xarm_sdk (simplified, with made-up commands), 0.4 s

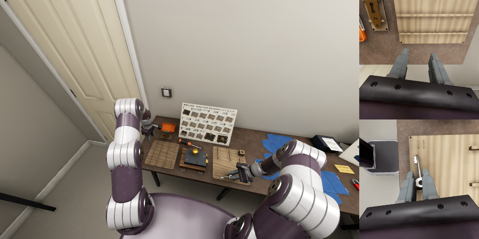R 375 -240 954, 3 52 -86, 98 14 12, 18. L 498 342 1032, 0 0 -100, -98 17 0, 43. Base. Camera 23 18 1746, 69 15 -70, 22 -98 0
right.set_servo_cartesian([375.4, -240.0, 953.9, 172.0, -30.3, 101.9])
right.set_gripper_position(159)
left.set_servo_cartesian([498.1, 342.1, 1031.6, 179.8, 0.2, -100.0])
left.set_gripper_position(386)
base.move(0.0, 0.0, 0.0)

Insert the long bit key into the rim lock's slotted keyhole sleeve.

right.set_servo_cartesian([375.5, -236.3, 950.4, 172.0, -30.3, 101.9])
left.set_servo_cartesian([498.2, 341.9, 1031.6, 179.8, 0.2, -100.0])
